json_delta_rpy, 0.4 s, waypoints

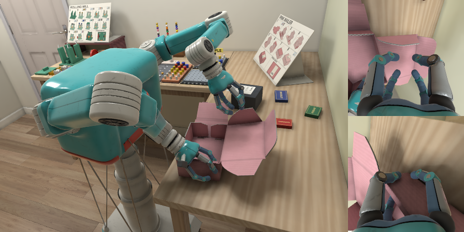R 442 -109 36, 73 9 -68, -66 35 -67, 31, tips 0 -22 123, 22 0 123, 0 22 123, -22 0 123. L 479 60 182, 53 1 -85, 50 80 33, 40, tips 0 26 123, 28 0 124, 0 -27 123, -27 0 123. Base. Camera 647 -653 609, -42 74 -52, 90 43 -11

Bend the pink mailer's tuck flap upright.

{"right": {"position": {"x": 3.0, "y": -2.2, "z": -11.9}, "rotation": {"roll": 0.0, "pitch": -3.5, "yaw": -0.4}, "grip": 0.23, "thumb": {"thumb_x": 0.0, "thumb_y": 1.6, "thumb_z": -0.7}, "index": {"index_x": -0.2, "index_y": 0.0, "index_z": 0.3}, "middle": {"middle_x": 0.0, "middle_y": 0.0, "middle_z": -1.0}, "ring": {"ring_x": 0.2, "ring_y": 0.0, "ring_z": 0.3}}, "left": {"position": {"x": 51.8, "y": -7.1, "z": 20.1}, "rotation": {"roll": 0.2, "pitch": 15.8, "yaw": 0.1}, "grip": 0.31, "thumb": {"thumb_x": 0.0, "thumb_y": -0.2, "thumb_z": -0.4}, "index": {"index_x": -0.6, "index_y": 0.0, "index_z": -0.1}, "middle": {"middle_x": 0.0, "middle_y": 0.1, "middle_z": 0.0}, "ring": {"ring_x": 1.0, "ring_y": 0.0, "ring_z": -0.4}}, "base": {"forward": -0.1, "left": 0.0, "turn_left": 0.0}}
